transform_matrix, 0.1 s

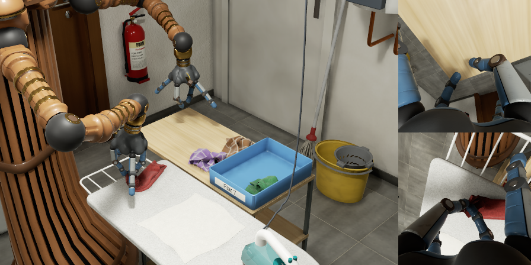R 392 -123 951, -20 -13 -97, 74 62 -24, 0, tips 0 1 175, 123 0 175, 0 19 175, -126 0 173. L 417 412 979, 0 0 -100, -15 -99 0, 34, tips 0 27 179, 146 0 157, 0 -27 179, -146 0 158. Base. Camera 1268 -1575 2124, -32 80 -52, 93 36 -2
right matrix: -0.637 0.744 -0.201 0.392 0.770 0.624 -0.131 -0.123 0.028 -0.238 -0.971 0.951; gripper: 0.000; thumb: 0.000 0.001 0.175; index: 0.123 0.000 0.175; middle: 0.000 0.019 0.175; ring: -0.126 0.000 0.173
left matrix: 0.988 -0.153 -0.001 0.417 -0.153 -0.988 0.003 0.412 -0.001 -0.003 -1.000 0.979; gripper: 0.034; thumb: 0.000 0.027 0.179; index: 0.146 0.000 0.157; middle: 0.000 -0.027 0.179; ring: -0.146 0.000 0.158
base: 0.000 0.000 0.000

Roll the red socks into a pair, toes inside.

right matrix: -0.714 0.661 -0.230 0.399 0.699 0.686 -0.200 -0.116 0.026 -0.304 -0.952 0.958; thumb: 0.000 0.019 0.162; index: 0.129 0.000 0.171; middle: 0.000 -0.008 0.158; ring: -0.130 0.000 0.171
left matrix: 0.988 -0.153 0.000 0.417 -0.153 -0.988 0.004 0.412 -0.001 -0.004 -1.000 0.979; ring: -0.146 0.000 0.157
base: 0.000 0.000 -0.001
